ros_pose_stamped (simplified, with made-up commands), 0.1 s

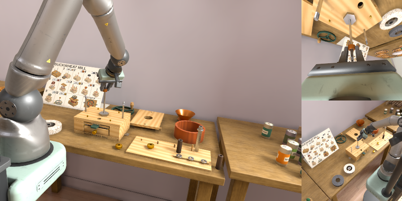R 479 -79 225, 45 45 -77, -70 71 0, 22. Base. Camera -475 -470 499, 94 16 -30, 20 -98 10
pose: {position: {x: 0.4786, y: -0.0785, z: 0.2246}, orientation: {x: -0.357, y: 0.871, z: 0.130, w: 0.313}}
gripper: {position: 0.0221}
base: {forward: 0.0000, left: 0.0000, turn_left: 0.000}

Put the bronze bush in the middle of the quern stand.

pose: {position: {x: 0.4786, y: -0.0784, z: 0.1896}, orientation: {x: -0.353, y: 0.874, z: 0.127, w: 0.310}}
gripper: {position: 0.0003}
